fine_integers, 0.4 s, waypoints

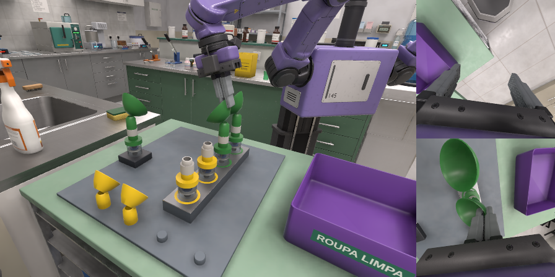R 299 -508 213, 21 25 -95, 62 71 32, 6. L 424 17 282, 0 0 -100, 0 100 0, 94. Base. Camera 810 -666 371, -88 19 -44, 20 98 4
29861,-50777,21260,10475,28077,4668,650,42393,1746,28197,-6,31414,1,9400,0,0,0

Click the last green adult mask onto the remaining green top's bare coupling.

29869,-50796,21441,10355,28129,4681,2650,42346,1810,28179,-5,31410,-9,9400,8,1,-3
